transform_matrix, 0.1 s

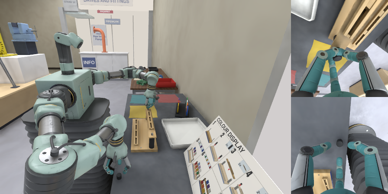R 311 -282 62, 1 0 -100, -86 50 0, 50, tips 0 -33 147, 29 16 147, -29 16 146. L 480 219 139, -12 4 -99, -49 -87 3, 13, tips 0 9 143, 6 9 140, 5 -22 139. Base. Camera 406 -779 617, 5 93 -37, 100 -5 1
right matrix: -0.503 -0.864 0.007 0.311 -0.864 0.503 0.003 -0.282 -0.006 -0.004 -1.000 0.062; gripper: 0.050; thumb: 0.000 -0.033 0.147; index: 0.029 0.016 0.147; middle: -0.029 0.016 0.146
left matrix: 0.860 -0.495 -0.124 0.480 -0.494 -0.869 0.042 0.219 -0.128 0.025 -0.991 0.139; gripper: 0.013; thumb: 0.000 0.009 0.143; index: 0.006 0.009 0.140; middle: 0.005 -0.022 0.139
base: 0.000 0.000 0.000

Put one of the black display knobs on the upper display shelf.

right middle: -0.028 0.016 0.146
left matrix: 0.836 -0.490 -0.245 0.479 -0.485 -0.870 0.085 0.217 -0.255 0.048 -0.966 0.137; gripper: 0.011; thumb: 0.000 -0.009 0.132; index: -0.014 0.008 0.127; middle: 0.013 0.008 0.127
